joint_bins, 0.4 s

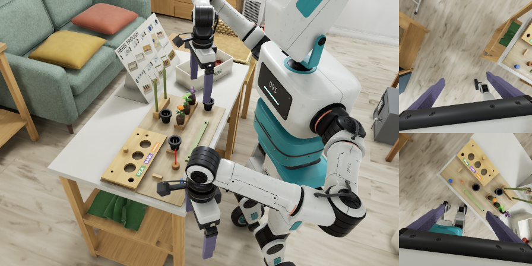R joints 130 41 -95 114 -54 97 -107, 342 -150 1165, 0 0 -100, 0 -100 0, 128. L joints 106 52 -90 84 -82 103 -146, 505 327 1088, 0 0 -100, 0 -100 0, 128. Torso joints 394. Base. Camera 674 738 1874, -25 -67 -70, -95 32 4

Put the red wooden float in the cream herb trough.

116 125 119 130 113 115 146 255 128 128 128 127 128 128 128 255 128 128 128 128
